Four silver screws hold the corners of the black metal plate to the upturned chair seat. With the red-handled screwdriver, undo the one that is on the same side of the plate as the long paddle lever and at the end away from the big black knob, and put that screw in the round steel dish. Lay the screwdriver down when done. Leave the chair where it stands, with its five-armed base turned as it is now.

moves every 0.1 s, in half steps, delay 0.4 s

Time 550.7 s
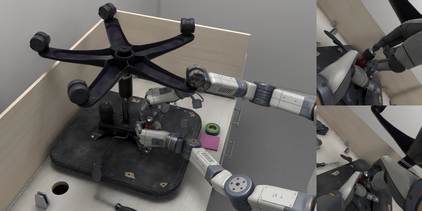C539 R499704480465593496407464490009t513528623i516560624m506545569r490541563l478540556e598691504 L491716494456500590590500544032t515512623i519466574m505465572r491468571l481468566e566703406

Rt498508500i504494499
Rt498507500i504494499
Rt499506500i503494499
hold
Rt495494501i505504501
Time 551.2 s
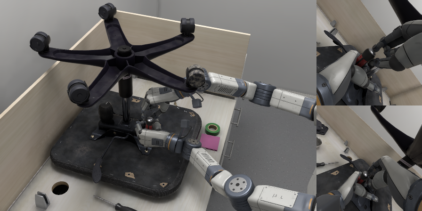C539 R499704480465593496407464490000t508537622i520556623m506545569r490541563l478540556e598691504 L491716494456500590590500544032t515512623i519466574m505465572r491468571l481468566e566703406

Rt493491501i506507501
Rt494490501i506507501 Lt503499500
Rt501491501i500507501 Lt503498500
R500502500t509491500i493508500 Lt504496501
Rt514492500i487508500 Lt504491503
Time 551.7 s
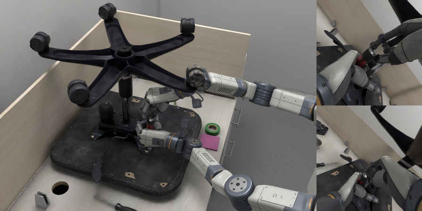C539 R498703480464593496407464490000t502539623i527555624m506545569r490541563l478540556e598691504 L491716494456500590590500544032t515512623i519466574m505465572r491468571l481468566e566703406

Rt514494500i487505500 Lt504489503
Rt510501500i492499500 Lt504491503
Rt506509499i497492499 Lt500499500
Rt504514498i500487498 Lt498511497
Rt501513498i501488498 Lt492520493
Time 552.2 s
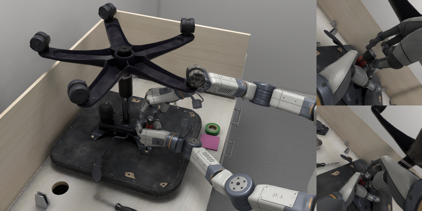C539 R499704479465593496407464490015t505526624i524567625m506545569r490541563l478540556e598691504 L491716494456500590590500544028t520509624i519466574m505465572r491468571l481468566e566703406

Lt493515494
Rt500509498i503495498 Lt498510496
Rt500508498 Lt506499501
Rt499509498i504495498 Lt508494503
Rt498509499i504495499 Lt507494503
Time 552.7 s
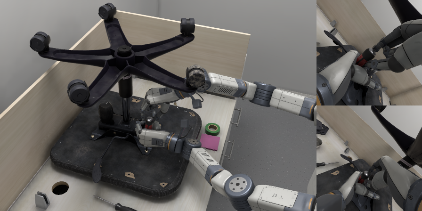C539 R499704480465594496407465490006t512531623i516558624m506545569r490541563l478540556e598691504 L491716494456500590590500544034t518515622i519466574m505465572r491468571l481468566e566703406

Rt498508500i504494499
Rt499507500i504494499
Rt499505500i503494499 Lt502498501
Rt496494501i505503501
Rt494492501i505506501 Lt500498501
